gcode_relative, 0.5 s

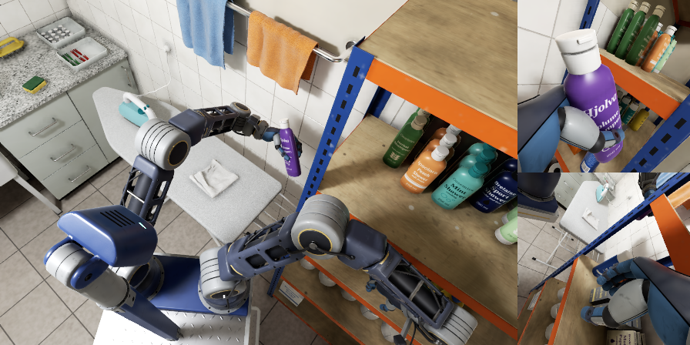R 167 -548 1249, 0 0 -100, 86 50 0, 37, tips 12 14 105, 18 64 105, 3 65 105, -11 64 102. L 556 -312 1315, -83 -49 -26, -51 86 0, 24, tips 14 -21 104, 17 -56 105, 3 -59 105, -10 -58 102. Camera -32 -202 2106, 54 -1 -84, 7 -100 6

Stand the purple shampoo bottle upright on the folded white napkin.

T1 G91 G1 X0.1 Y0.1 Z0.0 A0.0 B0.0 C0.0 S37.4
T2 G91 G1 X20.7 Y71.9 Z-96.4 A0.3 B0.1 C-0.6 S9.0
T2 M100 (thumb) 1.7 0.2 -0.3
